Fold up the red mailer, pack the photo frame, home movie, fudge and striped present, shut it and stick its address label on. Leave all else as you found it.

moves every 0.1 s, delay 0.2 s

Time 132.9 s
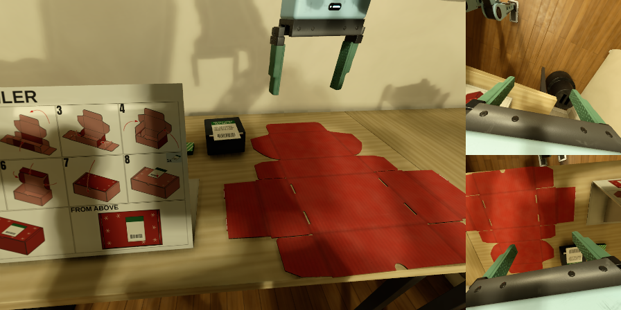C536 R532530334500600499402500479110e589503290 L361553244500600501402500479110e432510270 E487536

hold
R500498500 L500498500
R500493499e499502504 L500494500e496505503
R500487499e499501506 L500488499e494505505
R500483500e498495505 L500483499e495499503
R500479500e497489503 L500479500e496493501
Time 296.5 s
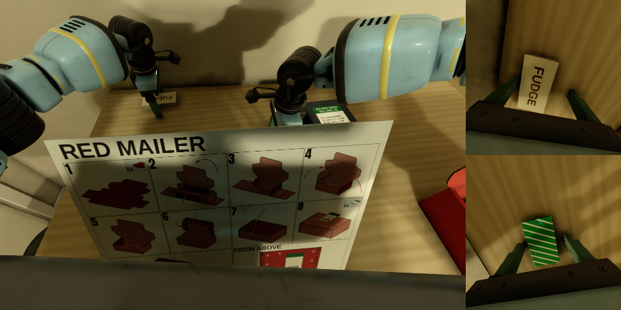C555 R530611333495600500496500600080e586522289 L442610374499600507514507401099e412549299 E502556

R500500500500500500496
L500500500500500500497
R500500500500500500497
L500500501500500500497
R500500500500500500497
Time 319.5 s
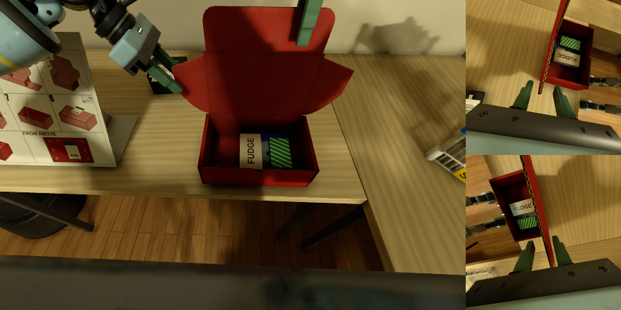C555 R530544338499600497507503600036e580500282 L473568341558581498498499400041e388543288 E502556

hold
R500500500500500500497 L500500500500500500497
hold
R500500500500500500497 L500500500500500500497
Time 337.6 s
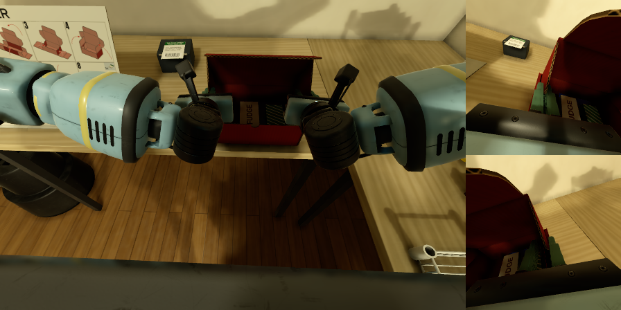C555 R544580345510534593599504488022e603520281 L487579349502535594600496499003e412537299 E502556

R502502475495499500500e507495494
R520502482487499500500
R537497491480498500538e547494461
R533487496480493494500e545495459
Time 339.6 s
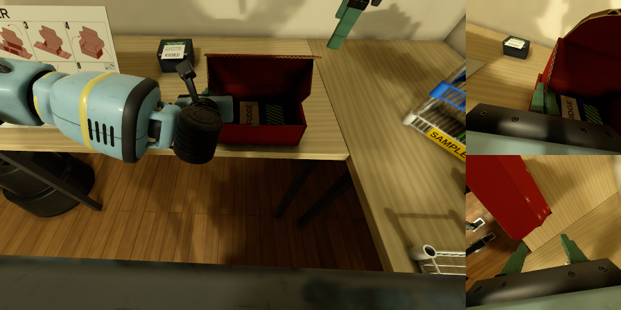C555 R546544345500597524532477592067e598505277 L487579349502535594600496499002e412537299 E502556

R460509506494490499500
R475506503498495500500
hold
R501500500500500500500
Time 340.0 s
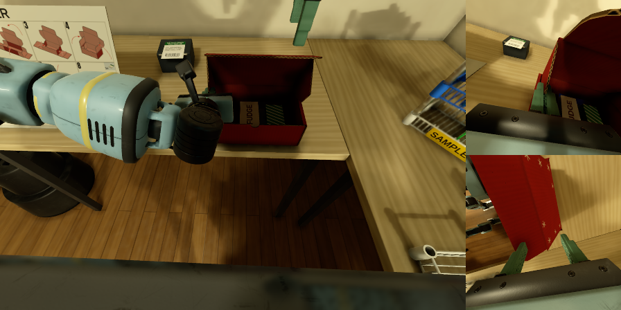C555 R529547349500600509508491599067e577507286 L487579349502535594600496499002e412537299 E502556

hold
hold
R500509496
R500519491
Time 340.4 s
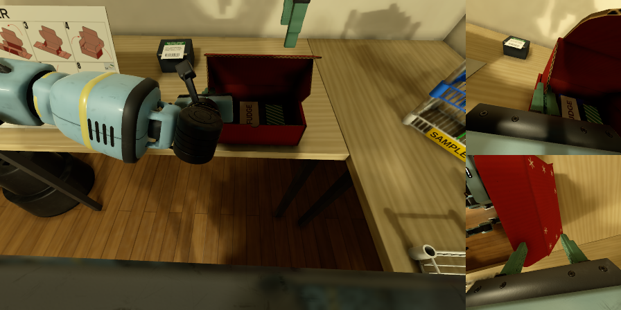C555 R527547350500600508506492599067e575508287 L487579349502534594600496499003e412537299 E502556

R500524491
R500524493498500500497e508507501
R500524496495500500500e501509503
R500523500492500500497e493513506
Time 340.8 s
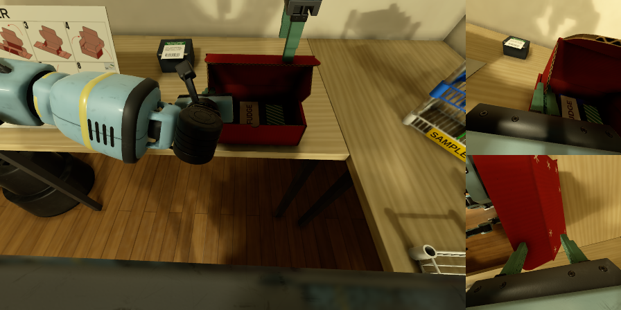C555 R527554347500600508506492599067e579510287 L487579349502534594600496499003e412537299 E502556

R500521504489500500500e483516509 L500499500
R500517507489500500497e480514507
R500512507500500500500
R500509506512500500497
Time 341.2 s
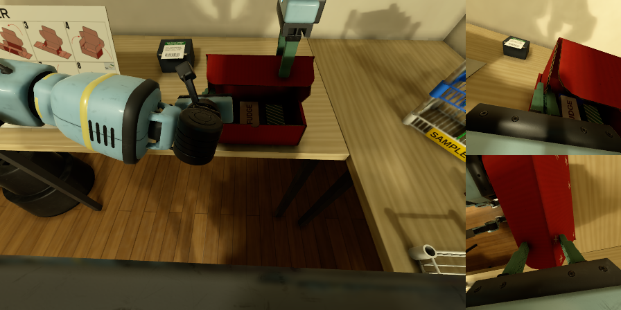C555 R527562346500600497506503600062e576515289 L487579349502534594600496499003e412537299 E502556

R501507506518500499500
R501505506518500499497
R501504505515500499500
R501503504511500500497
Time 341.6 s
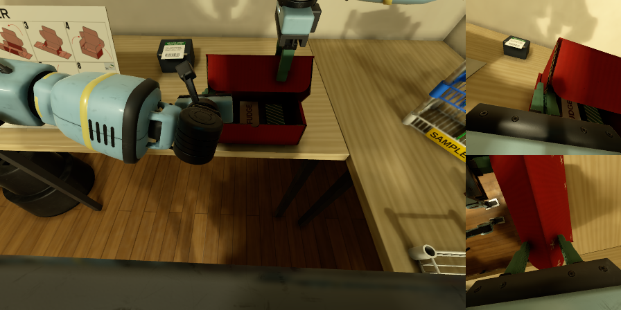C555 R527566349501600508506492599056e580515289 L487580349502535594600496499003e412537299 E502556

R501502504510500500500
R500502504509500499497
R500502503506500499500
R500501502502500500497
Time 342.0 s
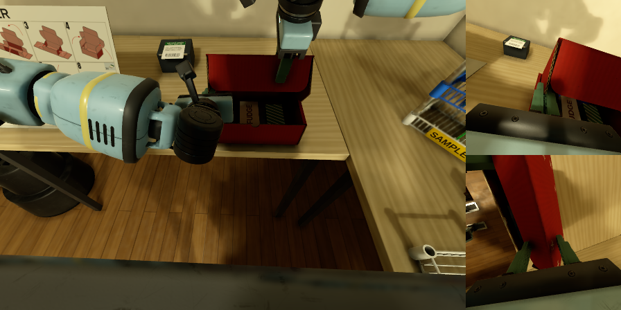C555 R527567350501597526506474596051e586513286 L487579349502535594600496499003e412537299 E502556

hold
R500501501500500500497
R500501501501500500490 L501500500501500500519
R500501501500500500490
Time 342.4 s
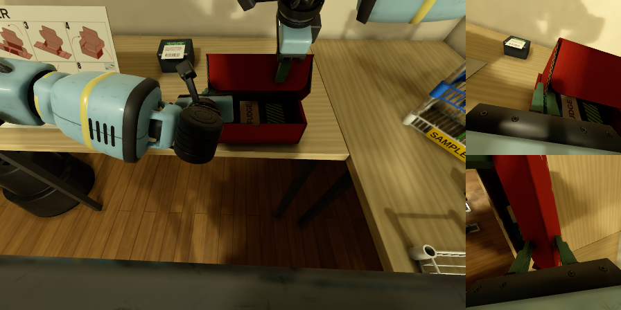C555 R527567351502595530506470595046e587513286 L487579349502535594600496500003e412537299 E502556

hold
hold
hold
hold
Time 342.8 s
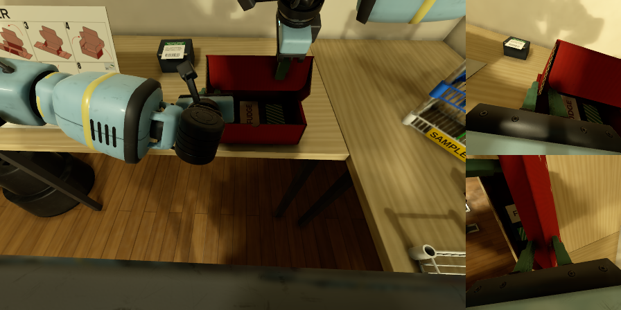C555 R527567351502595531506469595035e587513286 L488579349502534594600496500022e413537299 E502556

L499501498
L499501489498501500500
L500502478497501500500
L500502474497501500500e500496500
L496503475494501501500e498488499
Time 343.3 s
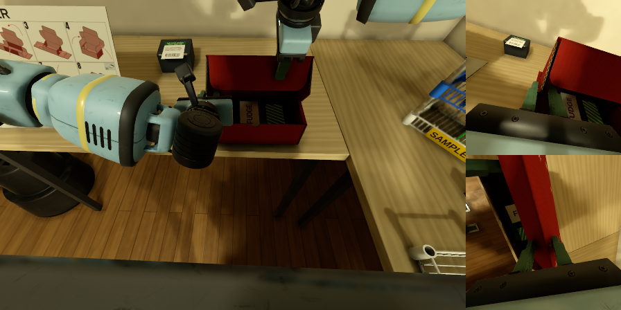C555 R527567351502595531506469595035e587513286 L487580346502536593600496499022e412537299 E502556

L475501485485501501500e475475489
R500502500501501500500e501498499 L454500493477501501506e448473476
R500507496507501499500e508494496 L452498493478505505500
R500511491514500499500 L461497491484510510500
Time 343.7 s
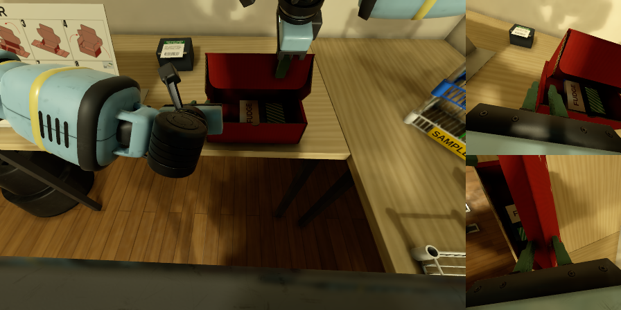C555 R527565351502595531506469595035e586512286 L479579337503550586600498498022e407530297 E502556

R500516488516500499500 L467499490488512513500
R500516489517500500500 L470496492491513513500
R500516491517500499500 L475494495493514514500
R500517492516500499500 L480491497495515514500
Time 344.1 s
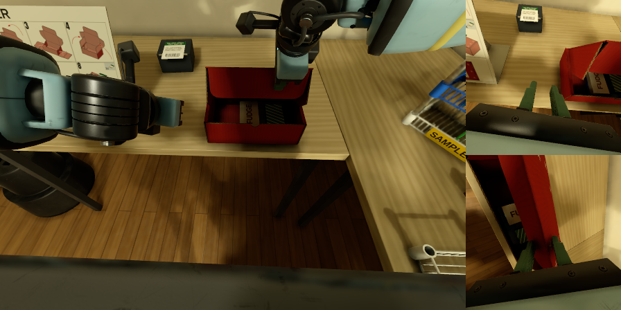C555 R527571347503587549505450587035e591512284 L462579333505569572598511482028e386524285 E502556

R500518493516500499500 L483490498496515514500e487487483
R500518494517500499500 L483490498496515514500
R500518495517500499500e496513506 L483490499496515515500
R499517495514500500513e495511506 L484491499496514514500
